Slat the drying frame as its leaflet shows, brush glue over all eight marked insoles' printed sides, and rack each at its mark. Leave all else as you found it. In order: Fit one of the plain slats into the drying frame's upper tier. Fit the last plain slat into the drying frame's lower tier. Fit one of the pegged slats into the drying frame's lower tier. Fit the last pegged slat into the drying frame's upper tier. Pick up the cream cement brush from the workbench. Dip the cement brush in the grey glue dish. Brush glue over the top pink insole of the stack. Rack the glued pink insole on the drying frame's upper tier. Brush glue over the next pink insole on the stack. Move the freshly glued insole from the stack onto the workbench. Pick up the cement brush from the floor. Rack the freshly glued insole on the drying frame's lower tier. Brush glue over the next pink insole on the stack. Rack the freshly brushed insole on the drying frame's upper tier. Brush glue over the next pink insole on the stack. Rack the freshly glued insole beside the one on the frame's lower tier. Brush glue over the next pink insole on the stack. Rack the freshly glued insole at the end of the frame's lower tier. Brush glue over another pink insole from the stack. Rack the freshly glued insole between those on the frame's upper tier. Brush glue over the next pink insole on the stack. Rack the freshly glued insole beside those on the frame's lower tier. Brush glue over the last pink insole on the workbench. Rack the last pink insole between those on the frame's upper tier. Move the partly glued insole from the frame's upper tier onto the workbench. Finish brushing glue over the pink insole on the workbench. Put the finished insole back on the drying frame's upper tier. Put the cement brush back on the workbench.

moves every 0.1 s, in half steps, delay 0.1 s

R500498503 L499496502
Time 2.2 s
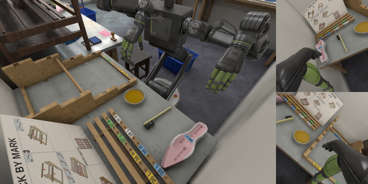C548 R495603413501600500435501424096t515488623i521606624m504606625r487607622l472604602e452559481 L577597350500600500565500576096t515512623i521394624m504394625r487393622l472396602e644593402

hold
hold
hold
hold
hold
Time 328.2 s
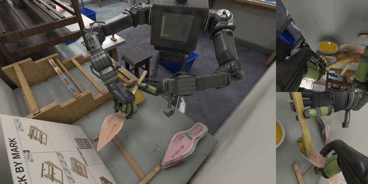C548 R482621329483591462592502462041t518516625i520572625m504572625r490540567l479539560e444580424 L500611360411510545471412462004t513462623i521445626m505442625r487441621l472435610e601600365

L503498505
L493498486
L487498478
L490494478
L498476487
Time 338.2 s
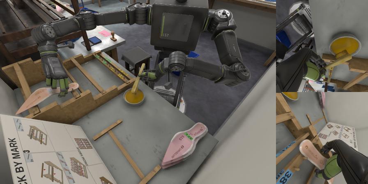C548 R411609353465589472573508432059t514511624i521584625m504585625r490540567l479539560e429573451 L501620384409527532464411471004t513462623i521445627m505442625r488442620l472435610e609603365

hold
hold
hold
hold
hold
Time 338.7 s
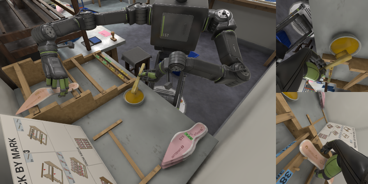C548 R411609353465589472573508432059t514511624i521584625m504585625r490540567l479539560e429573451 L501620384409527532464411471004t513462623i521445627m505442625r488442620l472435610e609603365

hold
hold
hold
hold
hold
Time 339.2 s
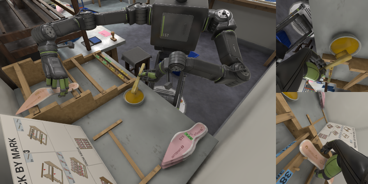C548 R411609353465589472573508432059t514511624i521584625m504585625r490540567l479539560e429573451 L501620384409527532464411471004t513462623i521445627m505442625r488442620l472435610e609603365

hold
R503472503t501505500i503494500m502493500 L505492486501492496500
R506446505i503490500m502490500 L508484470504486490500
R524438527t501505500i502496500m502495500 L510476455506480484500
R543448554t501504500i500495500m501495500 L510474443507474480500
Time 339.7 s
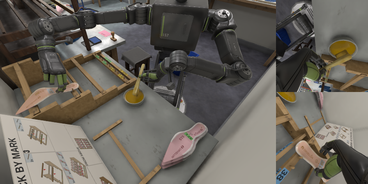C548 R413601355465589472573508432047t514515624i524577625m506577625r490540567l479539560e429571453 L503617377409533524461415465004t513462623i521445627m505442625r488442620l472435610e608599364

R555468574t501504500m500498500e484492576 L510470437506470478500
R564488582t501499500i500499500m500499500e487496587 L511470435506468478500
R568502586t501507499i500496499m500496499r500500498l500500499 L514472432503466481500
R571504583503500497500t500502500i500499500m500499500r500500499l499500500 L518476428500466484500
R580508573501502493500t500507500i500496500m500497500r500500499l500500499 L520478422498466487500
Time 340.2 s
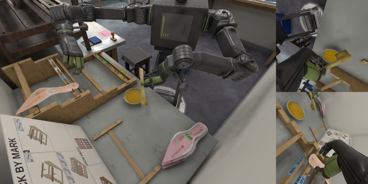C548 R429597377464589472572508431037t516521624i523573625m506573625r490540565l479539559e426571476 L506611357413549498459424449004t513462623i521445627m505442625r488442620l472435610e607588361

R587516555501506487500t499499501i500501501m500501501r500500501l500500501 L522484423496464489500
R594526532500510479500i500501500 L525486423491464492500
R597532510500512473500m500502500 L527488423487464497500
R599536493498512472500 L530492426484464500500
R598536485497512473500t500499500 L533498428482466503500
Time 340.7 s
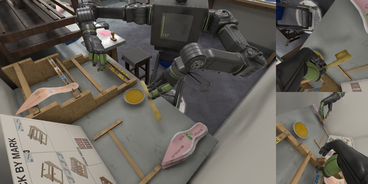C548 R454605384479594474565494425039t515520625i523574625m506574625r490540566l479539560e426573483 L513608335422552465473422444004t513462623i521445627m505442625r488442620l472435610e610583360

R601532485496504480500 L532500430480468504500
R604528487495496490500e497504460 L532500433480468504500
R604526490493488502500e498500448 L531500434479468506500
R607524490492482509500 L529500440480470504500
R610522493491476513500 L523500456486478504500
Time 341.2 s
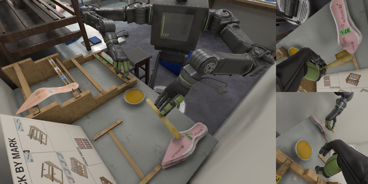C548 R482613380485594468569487429040t515519625i523574625m506575625r490540566l479539560e426574471 L521608315435539435492411454004t513462623i521445627m505442625r488442620l472435610e616582361

R609520494490474518500 L514498472492486503500
R607520496490474521500 L508498488
R606518494491474519500 L504498498
R606518494490474518500e539508391 L503498503498500499500
R606520494490474518500
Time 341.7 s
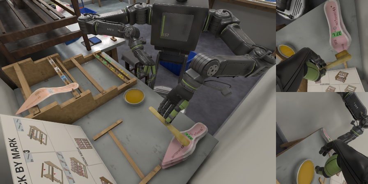C548 R511619377479587456586494449040t515519625i523574625m506575625r490540566l479539560e432577443 L523608311438536430495410458004t513462623i521445627m505442625r488442620l472435610e617583361

R607520493489474519500
R605518486489476519500
R602516475484482515500
R595514461480486511500
R586510447474490509500
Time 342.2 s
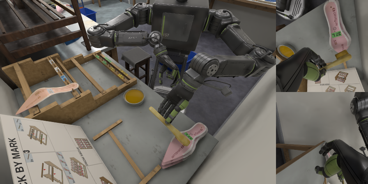C548 R539623370477577440594503467040t515519625i523574625m506575625r490540566l479539560e453583416 L524608311439536430495409458004t513462623i521445627m505442625r488442620l472435610e617582361

R576508434471494506500e574522445
R570506426469498505500
R566504422468500504500
R564504421467500501500
R564504421467500501500
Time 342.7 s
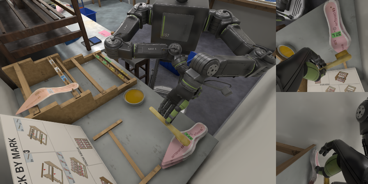C548 R559625349475556421595498469040t515519625i523574625m506575625r490540566l479539560e473591404 L524608311439536430495409458004t513462623i521445627m505442625r488442620l472435610e617582361

R564506421466500502500e574530479
R563506419466500502500e573534487
R556510421469498502500e571560501
R546518426473498500500e568578514
R522530445483500501500e546562517
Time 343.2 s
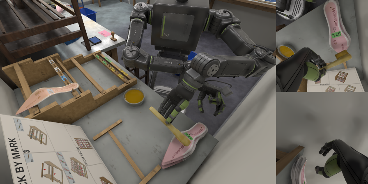C548 R577627327474531408595491470040t515519625i523574625m506575625r490540566l479539560e494604402 L524608311438536430495410458004t513462623i521445627m505442625r488442620l472435610e617583361

R501534466e522532511
R492522485 L497496503
hold
R494500500
hold
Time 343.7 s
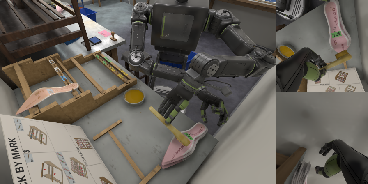C548 R577632323474528408595491471040t515519625i523574625m506575625r490540566l479539560e497608403 L523608311438536430495409458004t513462623i521445627m505442625r488442620l472435610e617582361

hold
hold
R496496502 L497498503
R495496503
L496498505
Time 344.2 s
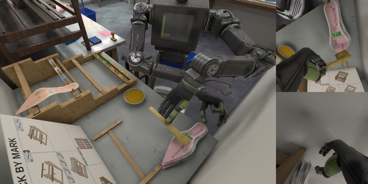C548 R576632322474528408595491471040t515519625i523574625m506575625r490540566l479539560e497608403 L523608311438536430495409458004t513462623i521445627m505442625r488442620l472435610e617582361

L497498503
R499498502
hold
hold
hold
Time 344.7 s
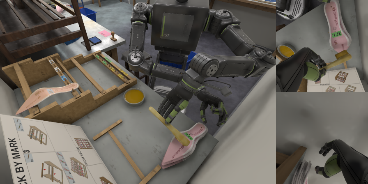C548 R576632322474528408595491471040t515519625i523574625m506575625r490540566l479539560e497608403 L523608311438536430495410458004t513462623i521445627m505442625r488442620l472435610e617583361

R496498499 L496498502 B499499501
R492496493498502499500 L493498496500502500500 B497498504
R488496487498504499500 L487496494500504500500 B495496507
R488496484500504500500 L484494491500504500500 B492493510
R485496481500504500500 L482496490500504500500 B491492512
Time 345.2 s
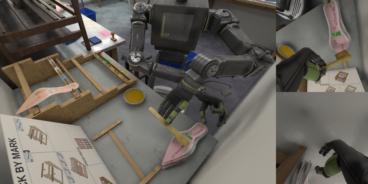C548 R576632322474528408595491470040t515519625i523574625m506575625r490540566l479539560e497608405 L523608310438536430495410457004t513462623i521445627m505442625r488442620l472435610e615582364

R483496483500504500500 L482496490499504502500 B491492512
R486498483500504500500 L485498490499504502500 B493493510
R492498485 L492500491 B495495507
L495498496500502500500 B497498504
hold
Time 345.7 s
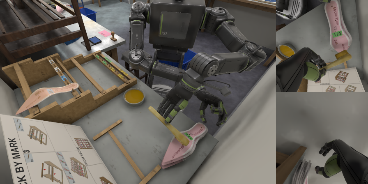C548 R576632323474528407595491471040t515519625i523574625m506575625r490540566l479539560e498607407 L523608311438536430496410457004t513462623i521445627m505442625r488442620l472435610e613582370

hold
hold
hold
hold
hold
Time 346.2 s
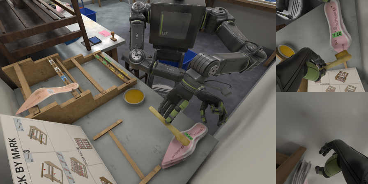C548 R576632323474528407595491471040t515519625i523574625m506575625r490540566l479539560e498607407 L523608311438536430496410457004t513462623i521445627m505442625r488442620l472435610e613582370

hold
R499506502
R497516503
R497520503498502499500
R497518503
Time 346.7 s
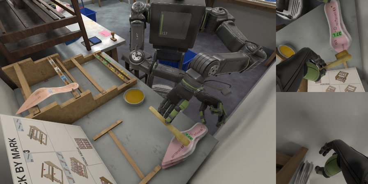C548 R576635323474528408595490470040t515519625i523574625m506575625r490540566l479539560e499610408 L523608311438536430496410457004t513462623i521445627m505442625r488442620l472435610e613582370

R500508503500500500500
hold
R499500502t503500500
hold
hold
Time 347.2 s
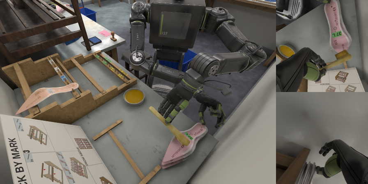C548 R576637323474528408595491470040t513520624i523574625m506575625r490540566l479539560e499610408 L523608311438536430496410458004t513462623i521445627m505442625r488442620l472435610e613582370

R499500502t504499500
R499502502
Rt505499500
R497502503
Rt506500500
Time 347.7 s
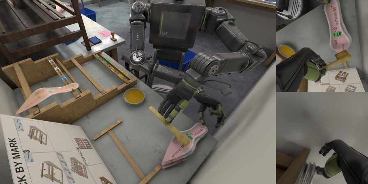C548 R576637323474528407595491471040t513519624i523574625m506575625r490540566l479539560e499610408 L523608311438536430496410458004t513462623i521445627m505442625r488442620l472435610e613582370

hold
Rt507500501
hold
Rt508500501 L502500507496500502500
L505502518491498508500
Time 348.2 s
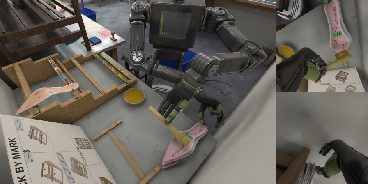C548 R576637323474528407595491471040t513520624i523574625m506575625r490540566l479539560e499610408 L524608311438535430496409459004t513462623i521445627m505442625r488442620l472435610e614583370

Rt508499500 L512506532485498514500
Rt508499500 L517510544479496518500
Rt509499500 L518514550474496520500
L516516551475498523500
L511524542481498518500
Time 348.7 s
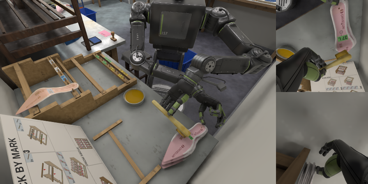C548 R576636323474527407595491471040t514519624i523574625m506575625r490540566l479539560e499610408 L528610322436509424514404477004t513462623i521445627m505442625r488442620l472435610e630592375

Rt509499500 L506536524489498509500
L499542510495500503500
Rt509499500 L495542506
Rt510499501 L506530490
L526512464
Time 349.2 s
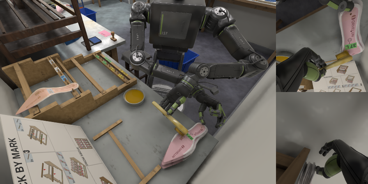C548 R576636323474527407595491471040t514519624i523574625m506575625r490540566l479539560e499610408 L529620325436502423518403483004t513462623i521446626m505442625r487440621l472435610e633600378

L539500446502500501500m499500500e524480503
L541496440m499500501e521476500
Rt510499500 L518496473m498501501
L483498522
L457498555m500501499
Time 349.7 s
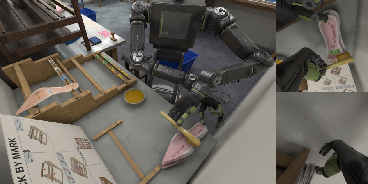C548 R577636323474527407595491471041t514519625i523574625m506575625r490540566l479539560e499610408 L534620317436502423519403482004t513462623i521446626m503441626r487440621l472435610e636597378

L452500561500500497500m502501498
Rt510500500 L477500530
L513498479502500501500
Rt510499500 L535496445
L541496438500500503500
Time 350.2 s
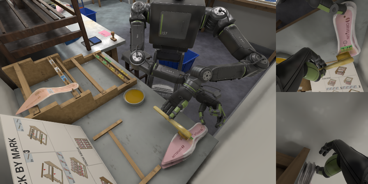C548 R576636323474527407595491471040t515519624i523574625m506575625r490540566l479539560e499610408 L532620318436503423518403482004t513462623i521446626m505441625r487440621l472435610e635598378

Rt511499500 L517496472
L482498521e493498496
L457498555501500498500
L452498564
Rt511500500 L468498525507500492500
